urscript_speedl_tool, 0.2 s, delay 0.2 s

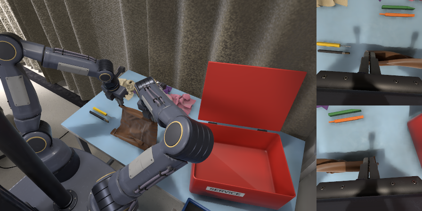R -15 690 587, 12 97 19, 85 0 -53, 2. L -183 691 694, 12 97 19, 85 0 -53, 2. Base. Camera 868, 0 72 70, 100 0 0

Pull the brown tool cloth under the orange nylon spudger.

speedl(in_tool([-0.028, 0.005, -0.167, 0.00, 0.18, 0.00]), a=5) # right
rq_move(255) # right
speedl(in_tool([-0.031, 0.002, -0.164, 0.01, 0.19, 0.00]), a=5) # left
rq_move(247) # left
set_base([0.000, 0.000, 0.00])
